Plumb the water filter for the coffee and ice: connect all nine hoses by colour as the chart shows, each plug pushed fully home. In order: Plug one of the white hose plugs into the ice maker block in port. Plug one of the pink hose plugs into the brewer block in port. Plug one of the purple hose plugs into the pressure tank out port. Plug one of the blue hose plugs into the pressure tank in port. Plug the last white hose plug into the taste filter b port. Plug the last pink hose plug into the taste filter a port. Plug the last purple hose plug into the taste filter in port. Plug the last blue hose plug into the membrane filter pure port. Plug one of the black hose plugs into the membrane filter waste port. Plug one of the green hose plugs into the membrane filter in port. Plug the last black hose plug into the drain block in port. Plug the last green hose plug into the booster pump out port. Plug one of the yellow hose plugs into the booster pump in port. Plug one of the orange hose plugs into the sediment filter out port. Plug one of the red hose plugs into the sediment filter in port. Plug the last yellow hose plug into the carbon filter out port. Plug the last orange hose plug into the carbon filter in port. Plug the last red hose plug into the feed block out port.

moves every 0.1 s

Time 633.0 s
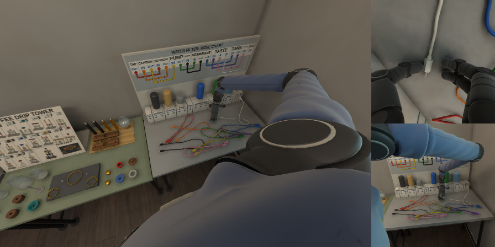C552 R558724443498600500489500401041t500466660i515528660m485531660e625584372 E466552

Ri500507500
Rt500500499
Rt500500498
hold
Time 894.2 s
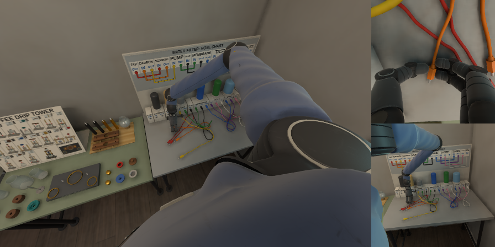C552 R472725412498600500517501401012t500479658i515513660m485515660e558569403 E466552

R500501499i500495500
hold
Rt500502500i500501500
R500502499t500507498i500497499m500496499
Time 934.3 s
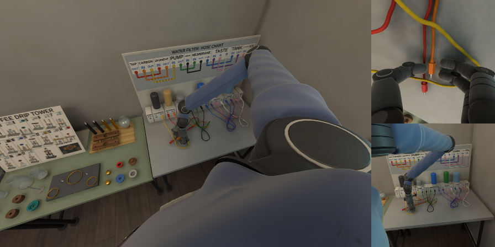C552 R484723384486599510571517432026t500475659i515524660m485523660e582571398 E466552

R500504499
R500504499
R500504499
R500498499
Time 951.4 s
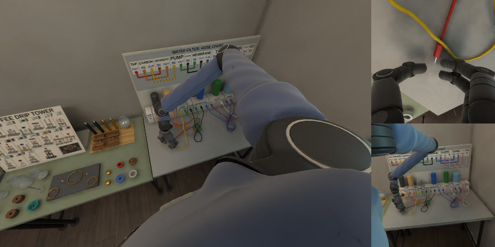C552 R463720368498600498589501454026t500475659i515524660m485524660e549572403 E466552

R499502497
R500504498
R500505499
R500504499
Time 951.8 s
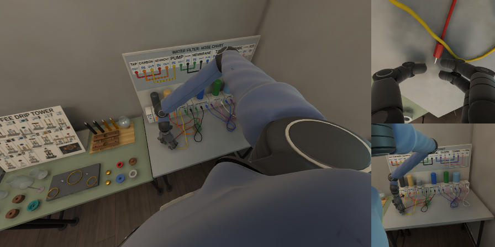C552 R463722368498600498589501454026t500475659i515524660m485524660e549574403 E466552

R500504499e497501500
R500504499e497501500
R499504499
R500504499500501500500
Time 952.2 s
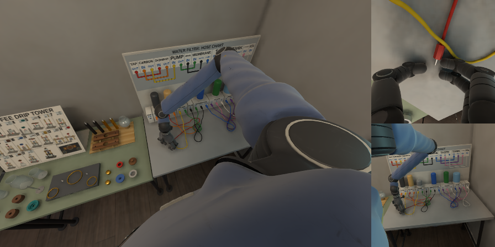C552 R463724368498600498589501454026t500475659i515524660m485524660e547574403 E466552

R500504499
R500504499
R500498499i500500501
R500498499
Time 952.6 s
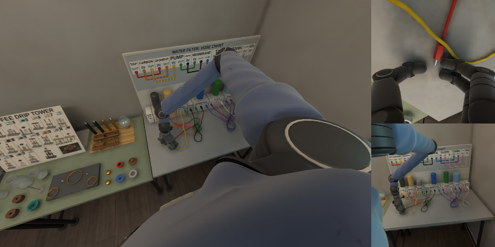C552 R463724369498600498588501453026t500475659i515524660m485524660e547575403 E466552

hold
hold
hold
hold
R505499505
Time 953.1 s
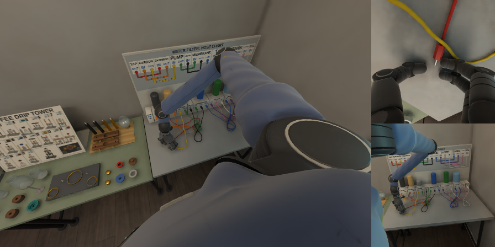C552 R463725369498600498588501453026t500475659i515523660m485524660e547575403 E466552

R511498511i500500501
R515498516i500500501
R515498517
R514499516
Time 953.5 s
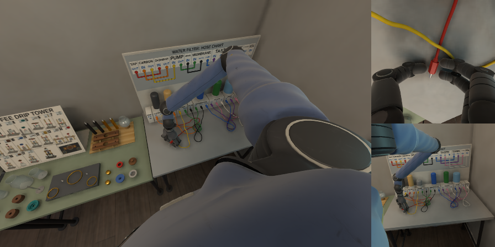C552 R469724376498600498588501453026t500475659i515523660m485524660e555573403 E466552

R512499513
R507499507
hold
hold
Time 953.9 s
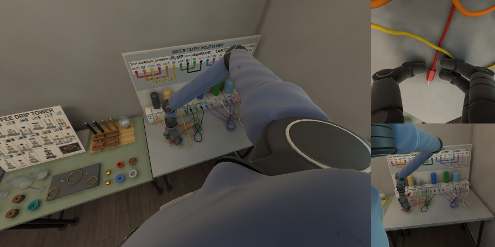C552 R472724379498600498588501453026t500475659i515523660m485524660e558572402 E466552

R500498500
R502497501501499499500
R502498502
R500502500
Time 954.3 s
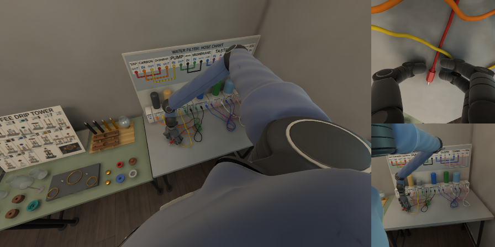C552 R473724380499600498589500454026t500475659i515523660m485524660e558572402 E466552

R500504499e498502500
R500498499e501500500
Re503503499
hold
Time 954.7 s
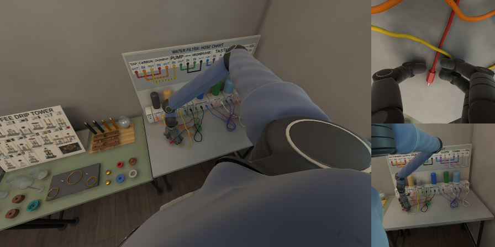C552 R473725380499600498589500454026t500475659i515523660m485524660e558572402 E466552

hold
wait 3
R500497498
R500495498i500500499
R499493499
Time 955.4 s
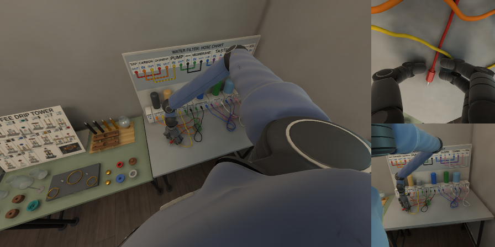C552 R473724380499600498589500454026t500475659i515523660m485524660e559572402 E466552

R499493499
R500493499
R500494498i500500501
R498496497
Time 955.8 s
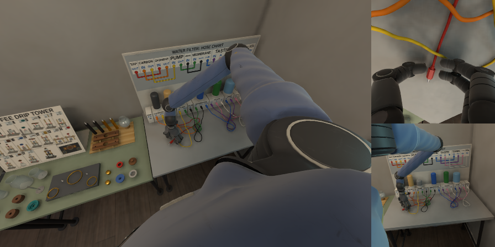C552 R473722380499600498589500454026t500475659i515523659m485524660e559570403 E466552

R496498496
R496500495500499501500
R496500494
R497500495
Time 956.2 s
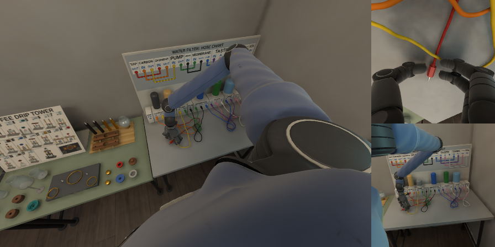C552 R471722378498600498589501454026t500475659i515523660m485524660e558571403 E466552

R498502497499500500500
R499504498
R500505498i500501500
R500505499
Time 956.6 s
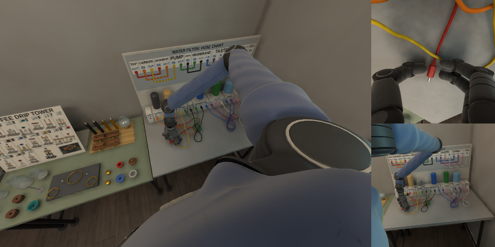C552 R471723378498600497589500455025t500475659i515522659m485524660e558572402 E466552

R499497499
Ri500503502
Ri500503502
R500500499
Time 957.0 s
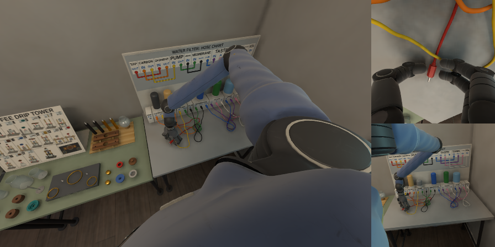C552 R471723378498600497589500455026t500475659i515523659m485524660e558572403 E466552

Ri500503502
hold
hold
Ri500503503
hold
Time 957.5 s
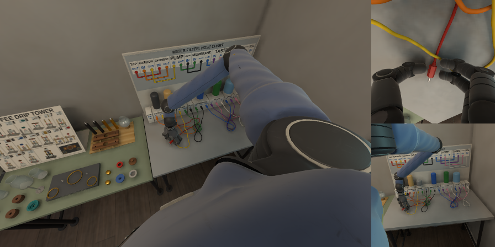C552 R471723378498600497589500455026t500475659i515523660m485524660e558572402 E466552

R500500498
hold
hold
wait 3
R500502499i500504502
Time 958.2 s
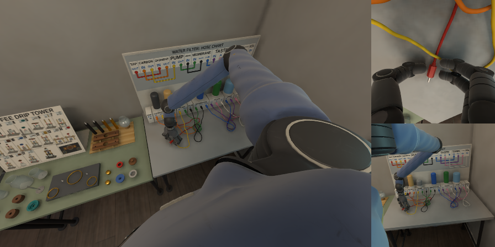C552 R471723378498600497589500455026t500475659i515523660m485524660e558572402 E466552

R500505499
R499506499
R499507499i500504504
R500499499500500500500
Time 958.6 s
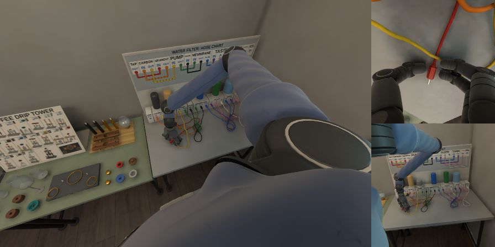C552 R471724378499600498589500454026t500475659i515523657m485524660e557573403 E466552

Ri500504506
hold
Ri500504504
hold
hold
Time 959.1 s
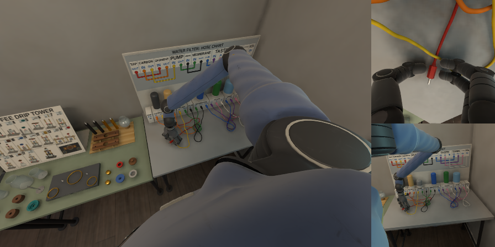C552 R471723378499600498589500455026t500475659i515523660m485524660e557573403 E466552

R500501498500500501500i500504504
R500499498
R500496498
R500495498i500505504
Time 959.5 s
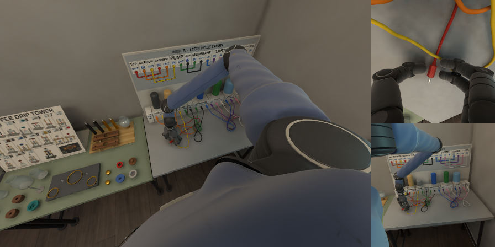C552 R470722378498600498589500455026t500475659i515524661m485524660e558572402 E466552

R500494498
R500494498i500504502
R500495499499500501500
R501497500496500504500i500501499
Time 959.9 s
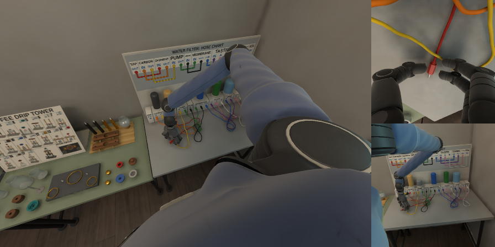C552 R470721378497600496589501455028t500475659i515527664m485524660e559571402 E466552

R501499500493501506500i500497497
R501500500492501507500i500496497
R500500500494500507500
R500502500497500504500i500498499
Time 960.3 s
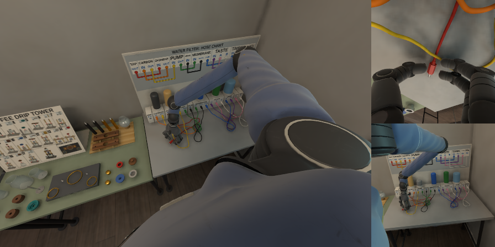C552 R470721378488598487589505454027t500475659i515525661m485524660e569573401 E466552

R499504499
R499504498i500498499
R500504499
R500505499
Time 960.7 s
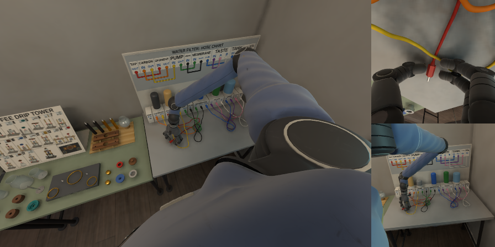C552 R470723378488598486588504454026t500475659i515523659m485524660e569574401 E466552

R500498499
Ri500500502
hold
Ri500500501
hold
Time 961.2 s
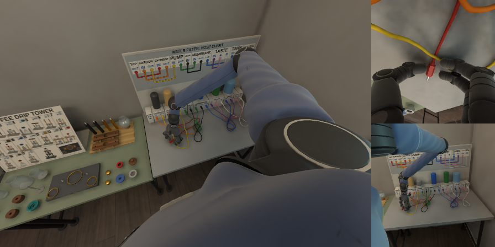C552 R470723378488598486588505454026t500475659i515523659m485524660e569574400 E466552

hold
R500493499i500501502
R498489497
R490492489503501497500
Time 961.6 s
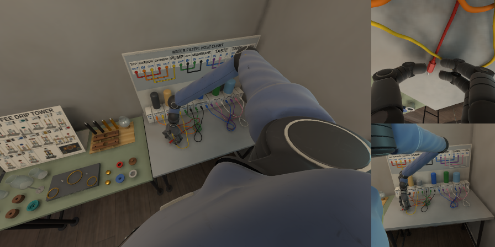C552 R470720377488598487588505453026t500475659i515524661m485524660e570573400 E466552

R482498481506501494500i500500499
R478501478508500492500i500499499
R479502479508500492500
R487503486
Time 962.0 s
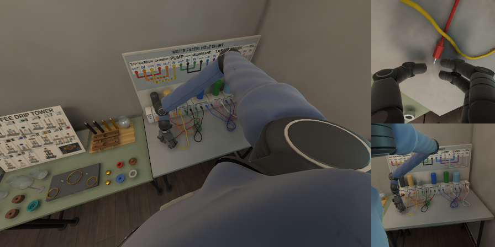C552 R462721370497600496588501453026t500475659i515523660m485524660e551575403 E466552

R496504494e488502500
R502503499
hold
hold
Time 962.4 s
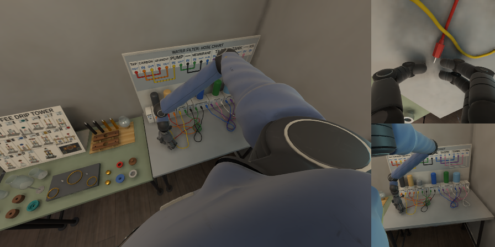C552 R462723369498600497588500453026t500475659i515523660m485524660e548576403 E466552

hold
hold
hold
R500501499
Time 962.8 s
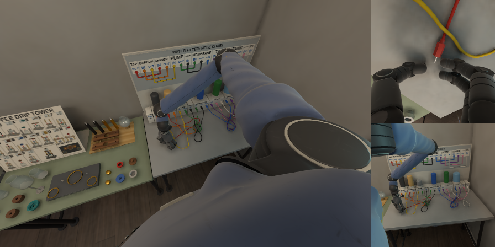C552 R461723369498600497588500453026t500475659i515523660m485524660e548576403 E466552

R500503499
R500504499
R500504499
R500504499
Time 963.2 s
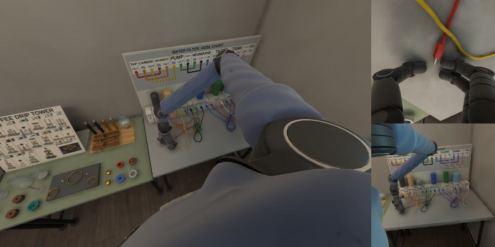C552 R461725369498600497588500453026t500475659i515523660m485524660e548577402 E466552

R500505499
R500498499
R500498499
hold
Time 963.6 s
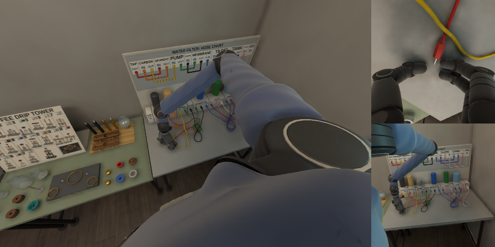C552 R462725369498600497588500453026t500475659i515523660m485524660e548577402 E466552

hold
Ri500501501
hold
R501499500
R505498505
R509498510
